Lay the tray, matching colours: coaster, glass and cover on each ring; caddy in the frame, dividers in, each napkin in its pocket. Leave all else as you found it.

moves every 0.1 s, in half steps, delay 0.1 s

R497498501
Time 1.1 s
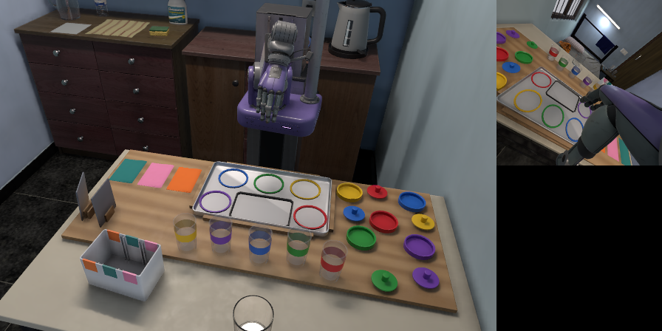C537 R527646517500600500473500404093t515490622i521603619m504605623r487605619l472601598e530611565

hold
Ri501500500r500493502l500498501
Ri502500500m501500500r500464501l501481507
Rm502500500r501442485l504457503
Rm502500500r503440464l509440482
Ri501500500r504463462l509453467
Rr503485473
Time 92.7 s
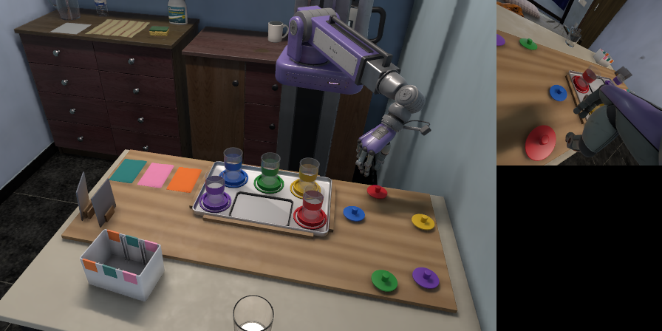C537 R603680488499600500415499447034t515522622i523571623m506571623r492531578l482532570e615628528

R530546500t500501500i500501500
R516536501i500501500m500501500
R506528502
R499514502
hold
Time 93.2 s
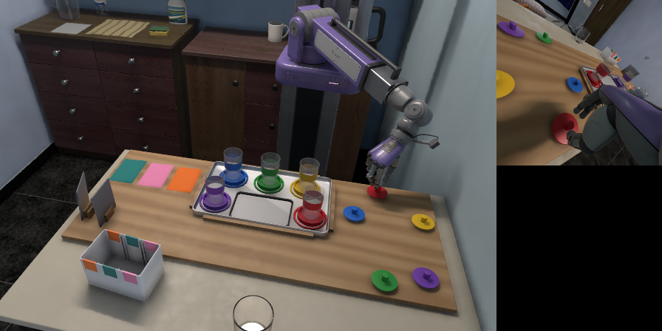C537 R609690487500600500416500446032t515524622i524571623m506571623r492531578l481533570e619635528

hold
hold
hold
R498510499t500502500i500499500m500498500
R500520500t500505500i500495500m500495500
R500524500
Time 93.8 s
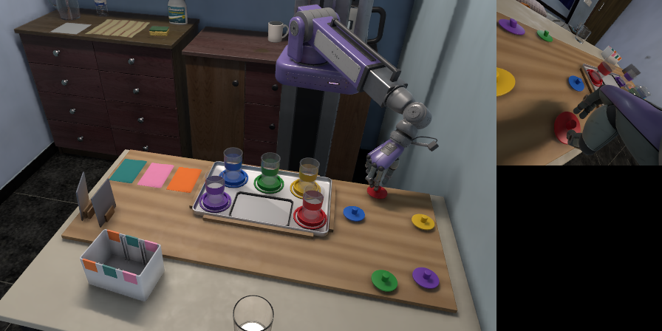C537 R609692487500600500416500446028t516526622i524569623m506569623r492531578l481533570e619637527

R499518502t499505500i500495500m500495500
R497510501t499504500i500495500m500495500
R497504501t500504500i500495500m500495500
Rt500504500i500495499m500495500
Rt500504500i500496499m500495500
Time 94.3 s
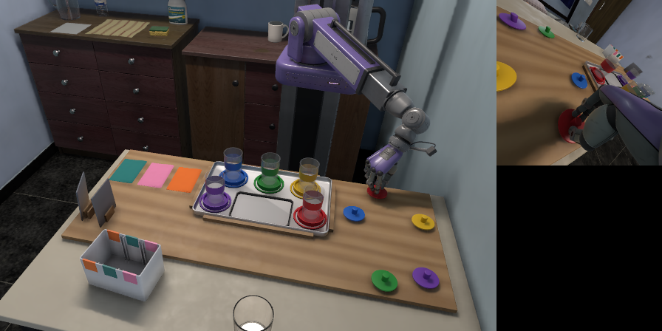C537 R609695487500600500416500446013t515533622i524561623m506561623r492531578l481533570e619640527

Rt500504500i500497499m500495500
Rt500499500i500499500m500499500
Rt500504499i500503501m500498499l501500500
Rt501509496i499500500m500496497r500499497l501499498
Rt501514495i499497499m499493497r500499496l502499496
Rt501509497i499498500m499494498r500499496
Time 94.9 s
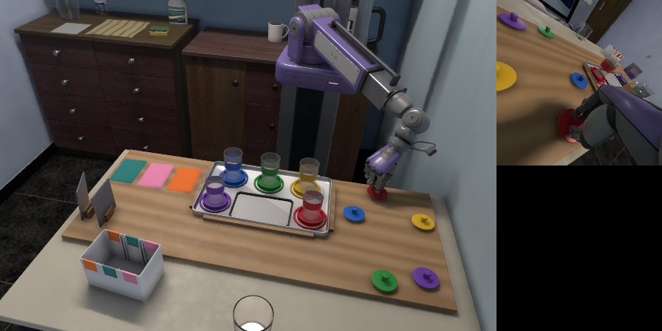C537 R609695487500600500416500446010t516535621i523561623m506559623r492531576l482532569e619639527

Rt500507498r500499496l502499496
Ri500497499r500499496l501499496
Rt499508497i500495499m500494497r500499496l501499496
R497488501t500509497r500499496l501500496
R497468501m500494497r500499496l501500496
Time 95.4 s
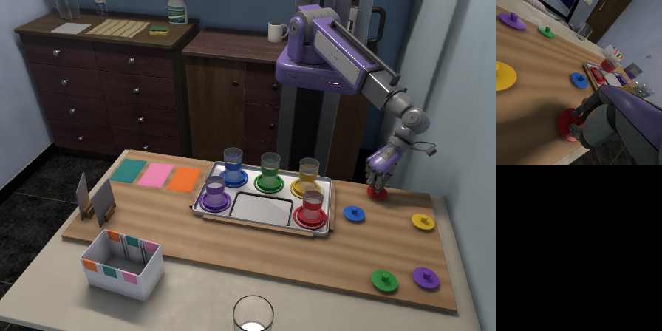C537 R609695487500600500416500446008t516536621i524561622m506558623r492529571l483530562e619639527

R491444497t500510497r500499496
R480424491m500494498r500499496l500500497
R458416479500498500500r500500496
R437420468500496500500t500511496i499496499m500493497
R419430460500496500500t500512496i499495499m500492497
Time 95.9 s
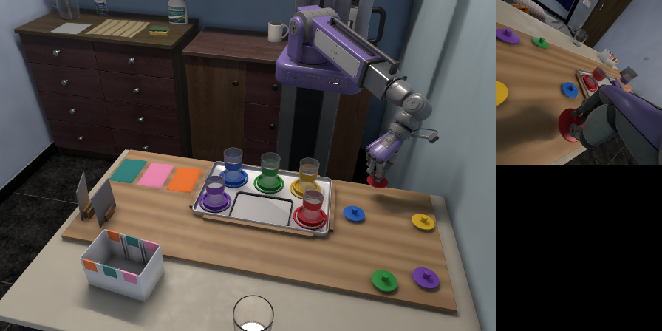C537 R604679484500600500416500445008t516536622i524560622m506558623r492528565l483531557e612625525

R408440454500494500500r499501498
R404452453
R401460449497496501500t499512495
R399470449497496501500
R397478448497494501500
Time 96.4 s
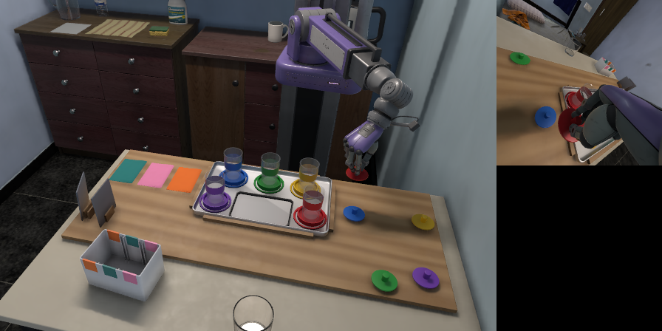C537 R580666472500600500419500442008t515536622i524560622m506557623r492529564l483531557e592615514

R404486453499494502500
R413494458500494500500
R426500464
R438504470497498501500
R455508478497498501500
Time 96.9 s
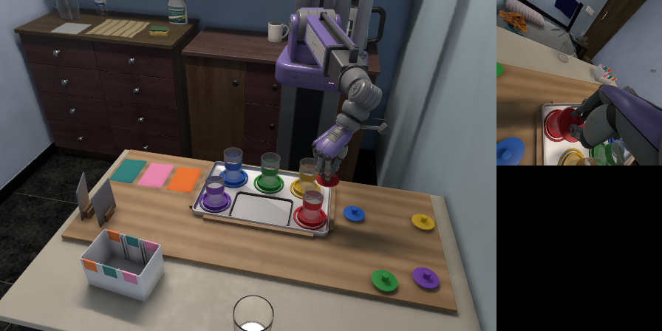C537 R558664461501600501421501438008t515536622i524560622m506557623r492529564l483531557e574614505

R468512487
R483510494
R492504499
hold
hold
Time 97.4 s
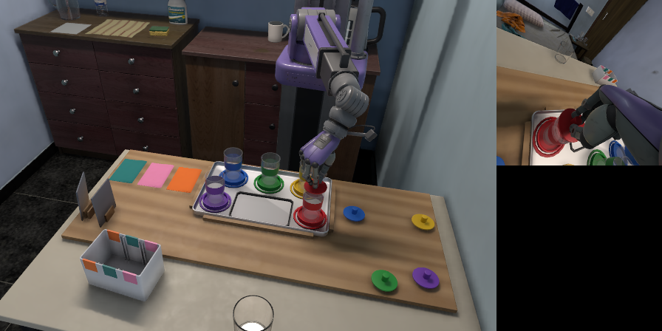C537 R553667458500600500422500438008t515536622i524560622m506557623r492529564l483531557e571616503

hold
R499506502
R499512504
R499514504
R499512504
hold
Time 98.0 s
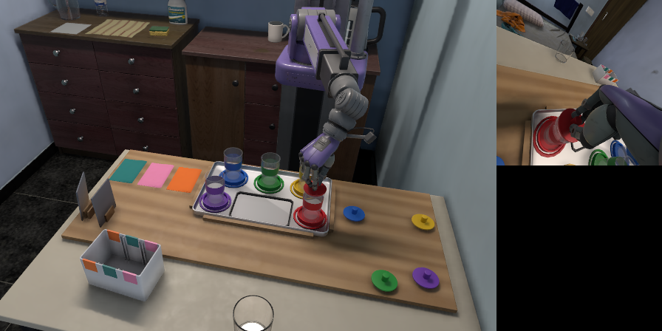C537 R553669458500600500422500438008t515536622i524560622m506557623r492529564l483531557e571618504

R499502502
hold
hold
hold
Rt500506498i499498499m500496498r500500499
R499500504t501500500i500501500m500499500r500500501
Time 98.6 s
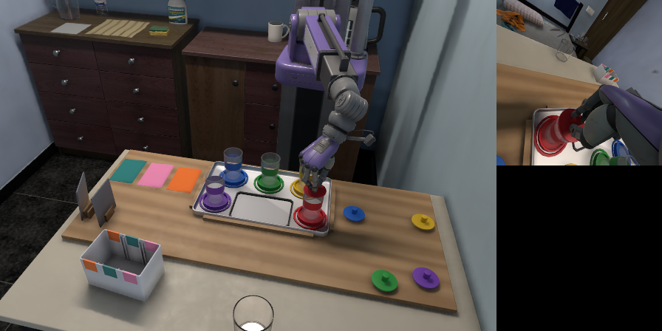C537 R553670458500600500422500438008t515536622i524560622m506557623r492529564l483531557e571619504

Rt500499500m500501500r499500500
Ri500501500m500501500r500500499
R497498501t499500500i500501500m500502500r500500499
Rt500499500i500501500
Rt500495500i500505501m500506500r500500501l500500501
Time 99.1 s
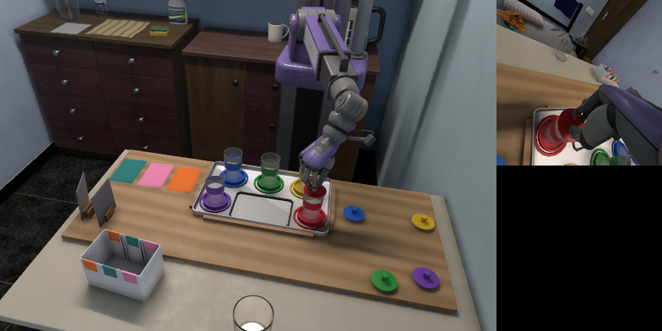C537 R553670458500600500422500438012t515533622i524562623m506559623r492529565l483531557e571619504

R499496502t500492499i500508500m500511499r500500504l500499505
R500482500t500492500i500508500m500511499r499502509l500501508
R503466497i500506500l500501506
R516466478500498500500m500502500r499502506l500502508
R529474457500494500500i500502499r500501503
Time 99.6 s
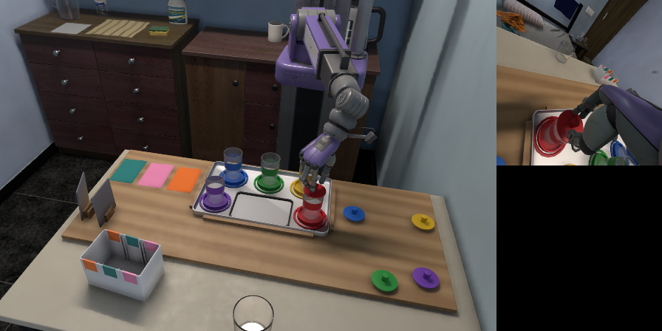C537 R554666457500600500422500438031t515525622i524571624m506571622r491530574l482531564e572615502

R537486447500482500500r500501503l500501505
R537494447500470500500i500499499
R543502441500464500500r500500501
R552506429500462500500
R558512418498462499500
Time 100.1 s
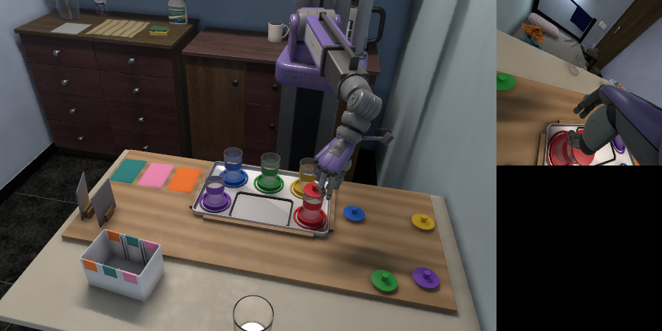C537 R564665443500600501437500423032t515524622i524571623m506571623r491532578l482532569e577614490

R558518416498464499500
R559526419499466497500
R559532419499464497500
R556538422498466499500l500500501
R552540427498466499500
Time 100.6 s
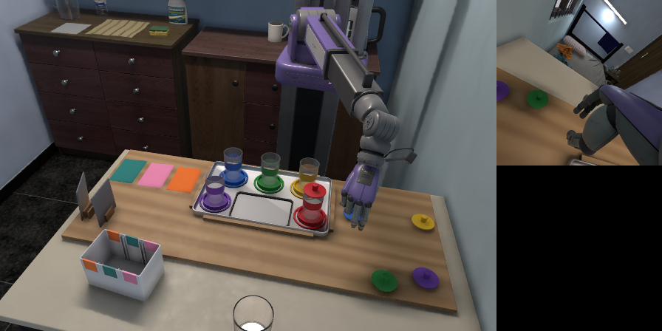C537 R579671421500600501464501407032t515524622i524571623m506571623r491532578l482532570e583621472

R544536439498466499500
R534532450499468497500
R529534459499476497500
R525540464498486499500
R520542471
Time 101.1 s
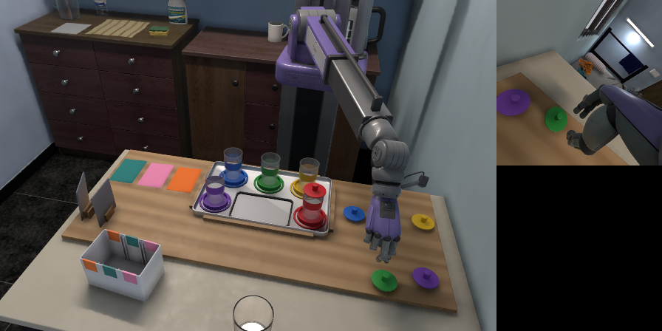C537 R589681407500600500488500401032t515524622i524571623m506571623r491532578l482532570e586629459

R515540482
R510532491
R503522497
R499512502
hold
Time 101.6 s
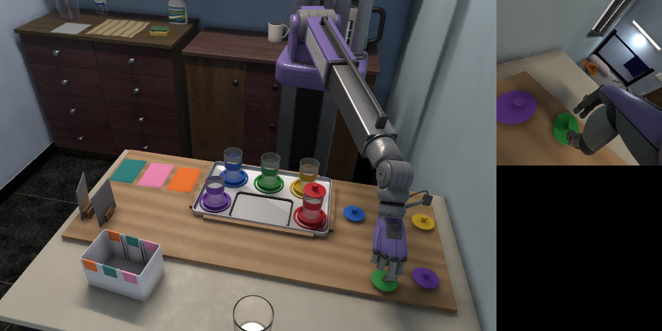C537 R592690403500600500490500401032t515524622i524571623m506571623r491532578l482532570e588636456

hold
hold
hold
R499508502t500502500m500499500
R497518501t500505500i500496500m500495500
R497522501t500505500
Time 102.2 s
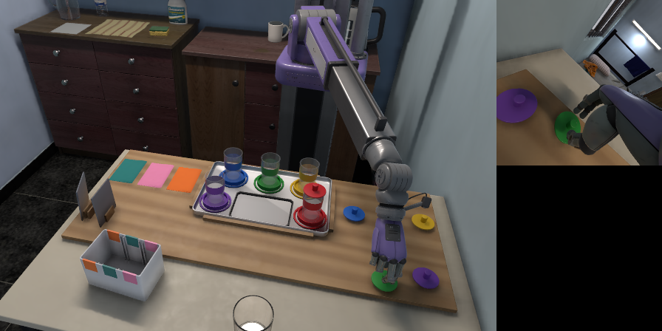C537 R592692403500600500490500401029t515526622i524570623m506569623r491532578l482532570e588638456

R497518501t500505500i500496500m500495500
R499510502t500504500i500496500m500495500
Rt500504500i500496500m500495500
Rt500504500i500496500m500495500
Rt500504500i500496500m500495500
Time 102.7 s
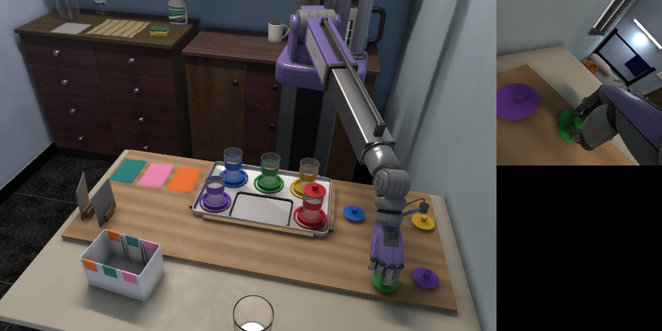C537 R592695403500600500490500401014t515533622i524563623m506561623r491532578l482532570e588641456

Rt500504500i500496499m500495500
Rt499500500i500496499m500499500
Ri500499500m500501500
Rt500506498i500501501m500497499r500500499
Rt501512496i499499500m500494498r500499496l501500497
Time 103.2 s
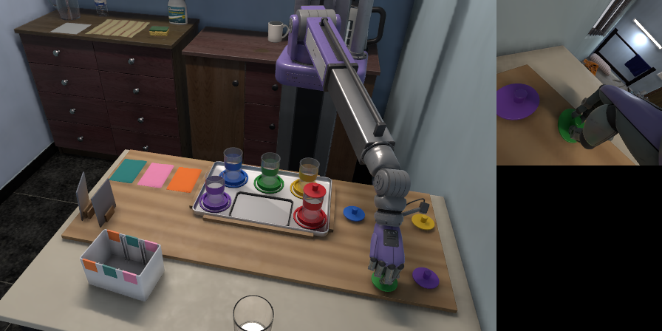C537 R592695403500600500490500401011t515534622i524561623m506559623r491532578l482532570e588641456

Ri499497499l502499496
Ri499495499m500493497r500499496
Rr500499496l502500496
Rr500499496l501499496
R499486502t501510497r500499496l501499496
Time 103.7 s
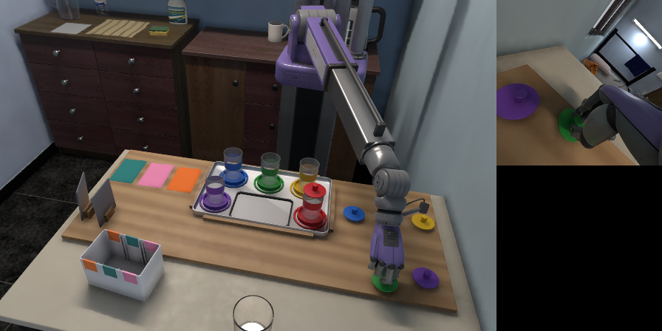C537 R592695403500600500490500401009t516536622i523560622m507558623r492530573l484531564e588641456

R499468504r500499496l501499496
R495446509501498498500r500499496
R487426519r500499496l500500498
R473420535500496500500r500499496
R460422554500492500500
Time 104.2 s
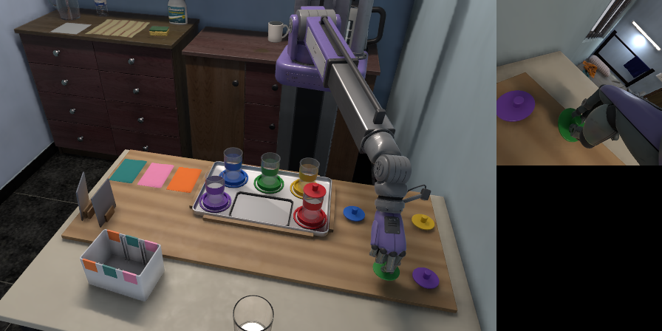C537 R590682406500600500491500400008t516536622i524560622m507558623r492528568l483530559e585629459

R448432571500486500500r500500496l500501499
R441440579500482500500t501512496i499495499m499493497
R437450584502480501500t501513495i499494499m499492497l500501499
R435450586500482500500r500500497
R434454587500482500500
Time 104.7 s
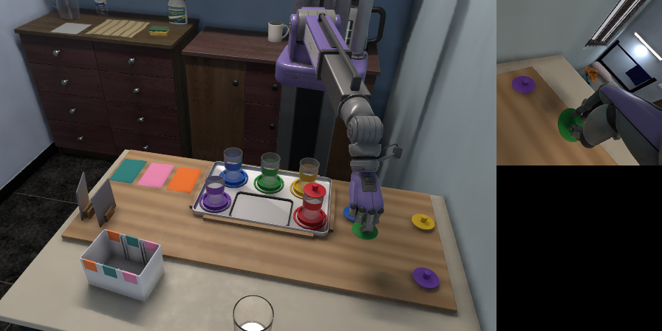C537 R576668425500600500506500400008t516536622i523560622m506557623r492528565l483531557e569617478

R434458587502482501500
R434464587503482499500
R434470589503482499500
R430474592500482500500
R430480594500482500500
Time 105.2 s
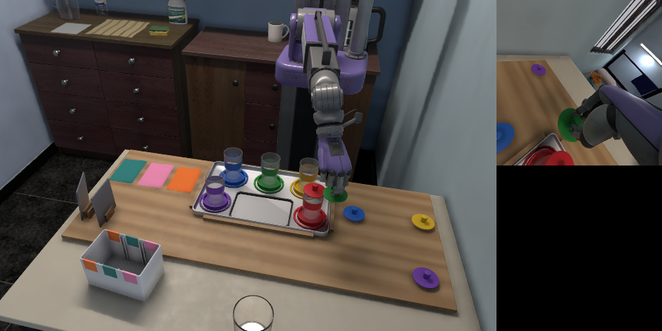C537 R559659448500600500521500402008t516536622i524560622m506557623r492528564l483531556e552610499

R430490592502482501500
R430496594502482501500
R428504594502480501500
R429510592503480499500
R431514591503482499500
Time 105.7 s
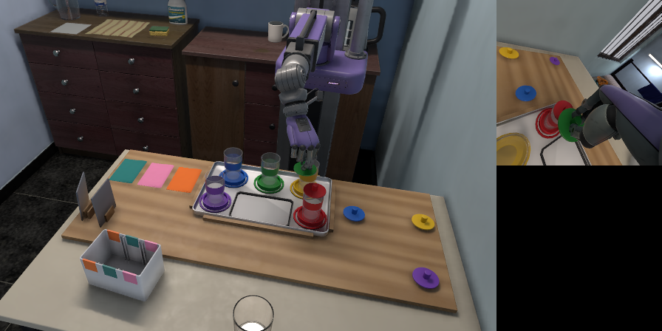C537 R542659471500600500537500407008t516536622i524560622m506557623r492528564l483531556e535610520

R434516589500482500500
R438516582500480500500
R447516569502480501500
R456514555502484501500
R463516547
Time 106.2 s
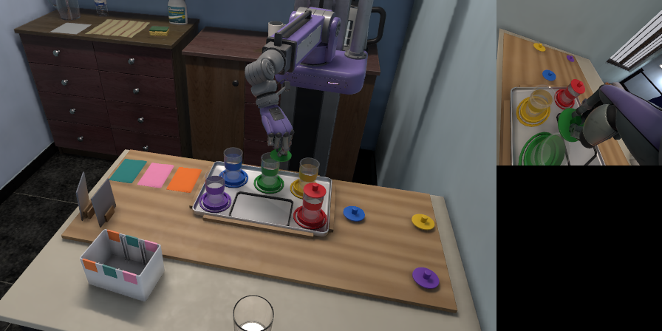C537 R528663490500600499552499414008t516536622i524560622m506557623r492528564l483531556e521613535

R473518537
R481518525t500509497i499497499m500495497
R489514515
R496506507502500501500
hold
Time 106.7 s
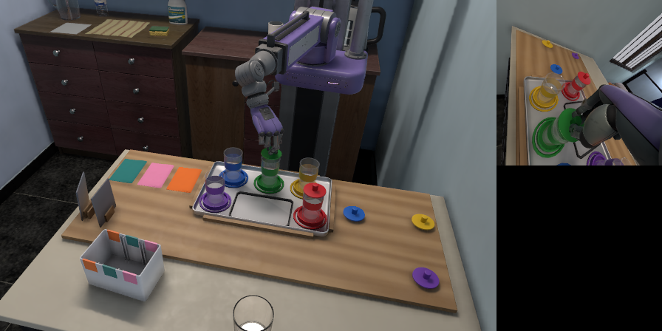C537 R523667496500600500552500415008t516536622i523560622m506558623r492528564l483531556e518616539

hold
hold
R500506500
R498512499
R497514501
R499512502
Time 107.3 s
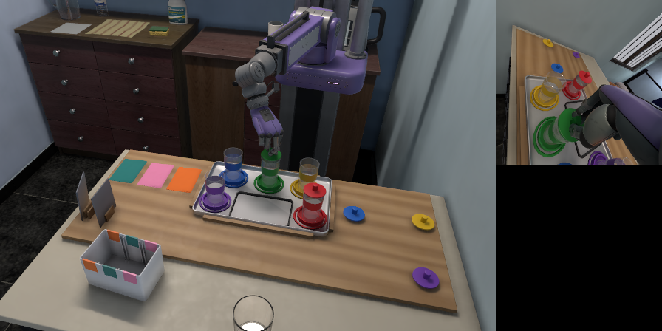C537 R523668495500600500553500415008t516536622i523560622m506558623r492528564l483531556e518618539

hold
hold
hold
R499500502t500504498i500498499m500497499r500500499
Rt500501500i500501500m500501500r500500501
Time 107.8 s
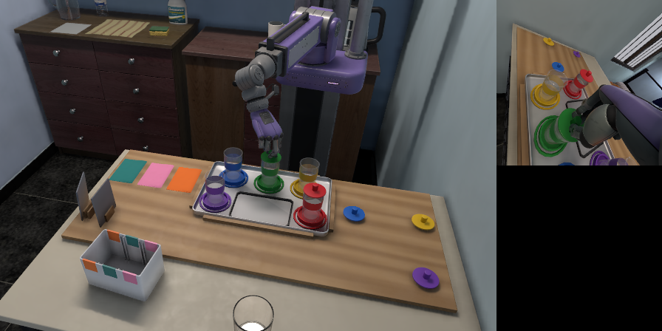C537 R524670495500600500553500415009t516535622i523560622m506558623r492528564l483531556e518618539

Rt500499500r499500500
Rm500501500r500500499
Rt500499500i500501500m500501500r500500499
hold
Rt500495500i500505500m500505500r500500501
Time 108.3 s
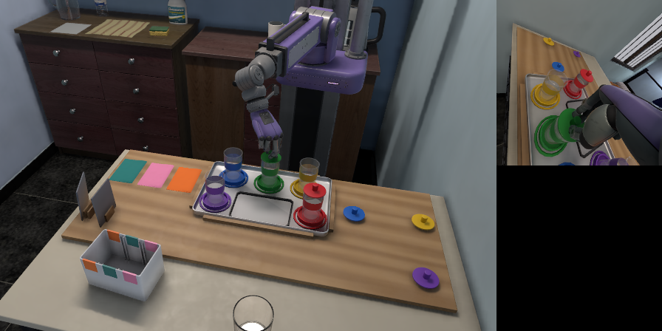C537 R524670495500600500552500415013t515533622i523562623m506560623r492528565l483531557e518619539

R499496502t500492500i500510501m500509500r500501506l500500502
R499482502t500491500i500509500m500510500l500500509
R503464499i500504500r499502509l500501507
R522452493t500498500r499501504l500500505
R548450485r500501503l500500505
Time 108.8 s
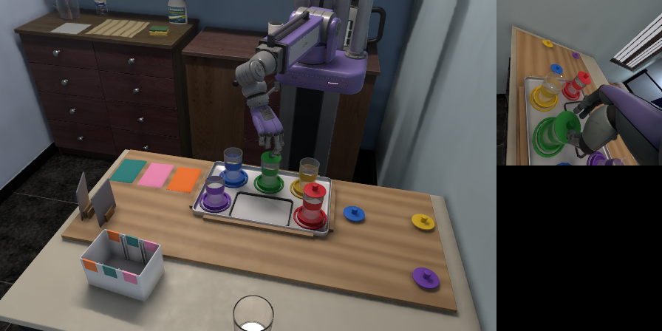C537 R525664495500600500553500415032t515524622i523571623m506571623r491530574l483531564e519614539

R574468475r500501503l500500502
R594488467r500501503l500501502
R603504463r500501503l500501502
R605510464l500501504
R603514463
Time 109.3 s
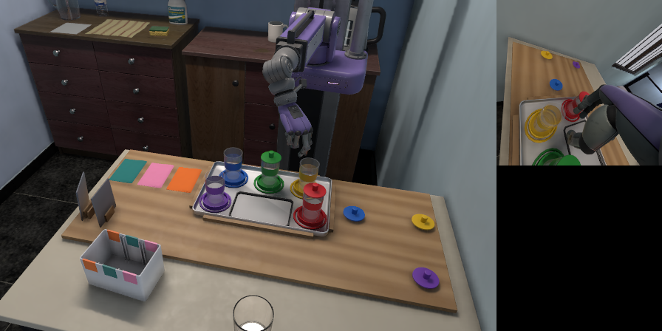C537 R548661486499600501552501415032t515524622i523571623m506571623r492531578l482532568e537611532

R603516463
R603516463
R603518465
R601522465
R601524465
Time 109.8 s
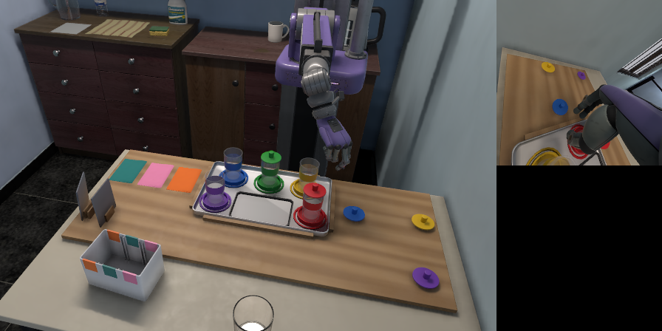C537 R574666477499600501552501415032t515524622i523571623m506571623r492532579l482532570e558615523

R601526465
R601528465
R599532464
R599534464
R596534465
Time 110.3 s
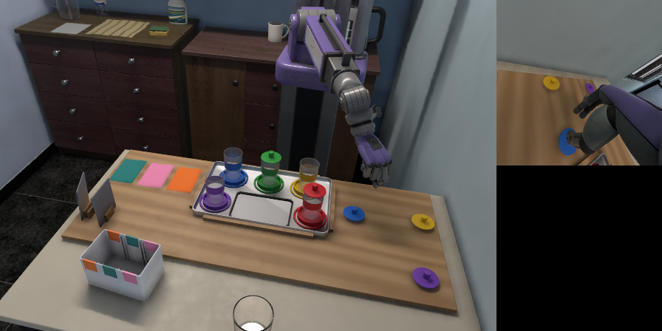C537 R600674467499600501552501415032t515524622i523571623m506571623r492532579l482532570e579621514

R596536467
R591536468
R589536469
R579532472
R570528475
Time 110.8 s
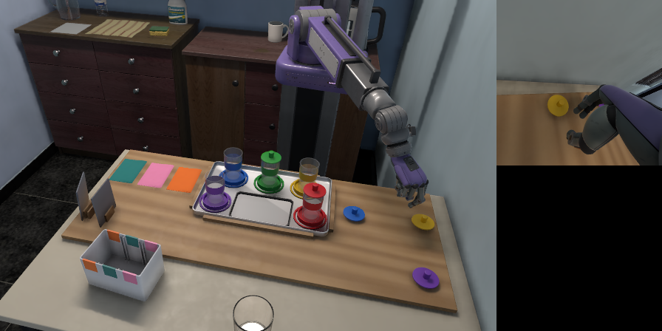C537 R624683459499600501553501415032t515524622i523571623m506571623r492532579l482532570e599629504

R555526481
R545524486
R529520491
R516518495
R504510499
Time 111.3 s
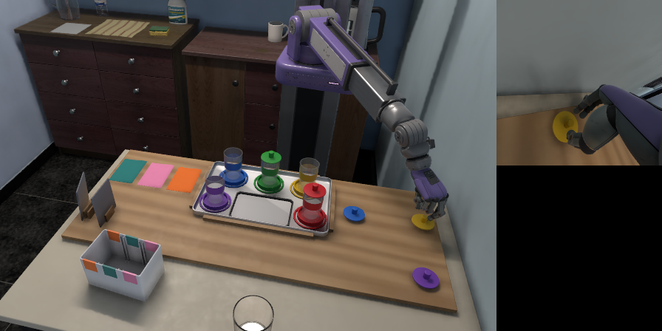C537 R634690455500600501553501415032t515524622i523571623m506571623r492532579l482532570e608635500

hold
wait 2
R499498502
R499504502t500505500i500495500m500496500
R499514502t500506500i500493500m500495500
R499522502t500506500i500493500m500495500
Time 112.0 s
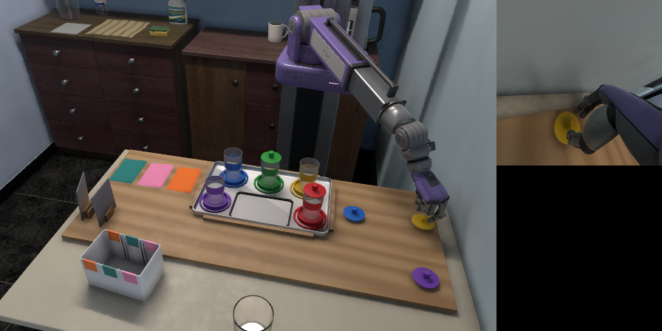C537 R634691455500600500552500415027t515527622i523568623m506569623r492532579l482532570e608637500

R499522502t500505500i500493499m500495500
R497514501t500505500i500494499m500495500
R497506501t499505500i500495499m500495500
Rt499505500m500495500
Rt500500499i500501500m500495500
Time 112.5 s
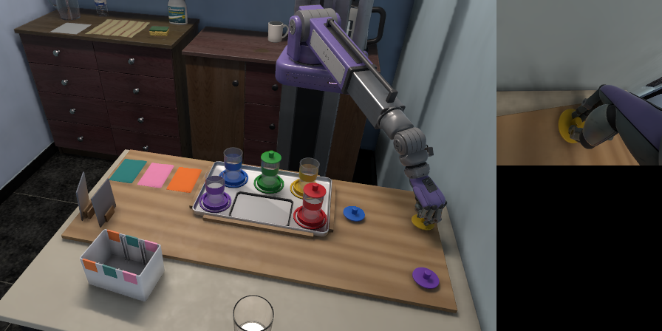C537 R634695455500600500552500415011t515534623i524559622m506561623r492532579l482532570e608640500

Rt500503498i500499500m500499499
Rt501509497i499497499m500497498r500499497l500500499
Rt501512496i499496499m500496498r500499496l501499496
Rt501509497r500499496
Rt500509497i500496499r500499496l502499496
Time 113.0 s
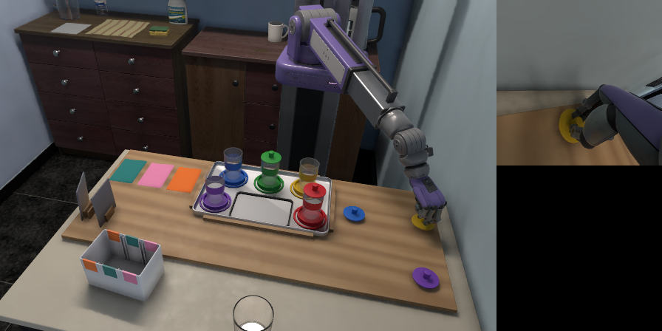C537 R634695455500600500552500415009t515536622i523559622m507560623r492531576l483531567e608640500

Rm499495498r500499496l501500496
Ri499495499r500499496l501500496
R499494502i499496499r500499496l501499496
R497478503t501509497m500494498r500499496l501500496
R492460506r500499496
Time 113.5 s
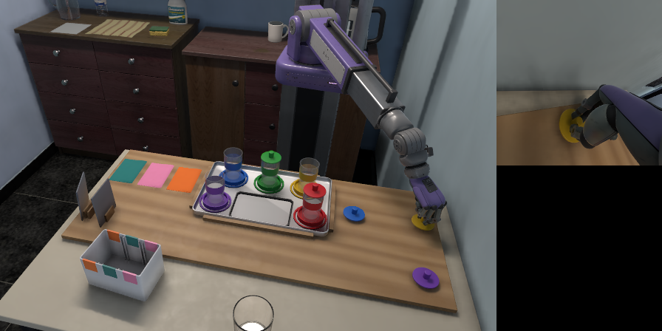C537 R634695455500600500553500415009t515536622i524559622m506560623r492529571l484530561e608639500

R473442512r500499496l500500498
R453432520r500499496l500500498
R430434531498496499500
R413442538498492499500t501511496i499496499m500494497r500500497
R403452543500492500500t501512496i499495499m500493497
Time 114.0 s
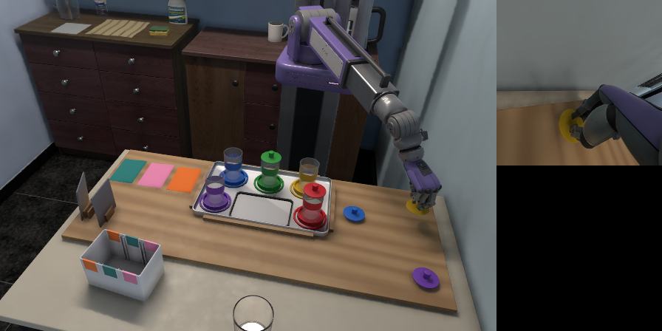C537 R624681460500600499554499416009t515536622i524558622m506560623r492528566l484531557e596627507

R401454542502492501500t501513495
R398458544502492501500r500501498
R398462544500492500500
R396468545500492500500
R396470545502494501500
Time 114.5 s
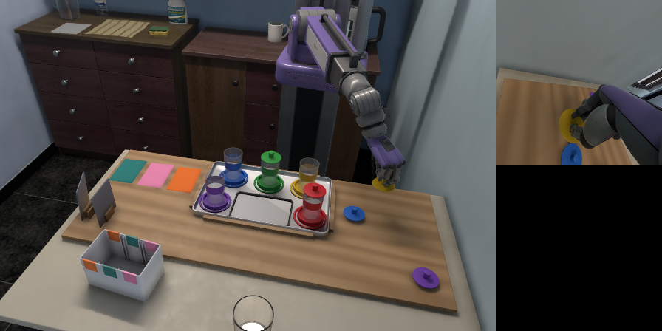C537 R599670470501600499560499420008t515536622i523558622m506560623r492529565l484531556e574618517

R394476544502494501500
R396480545502492501500
R396486545500492500500
R398488544499492502500
R406492540501492503500
